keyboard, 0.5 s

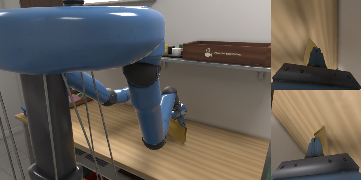R 261 570 1142, 39 90 19, -81 44 -39, 3. L 161 572 1354, 39 90 19, 82 -44 38, 3. Base. Camera 724, -1 30 95, 100 2 0

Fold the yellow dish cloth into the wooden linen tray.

R> x1 L> x3
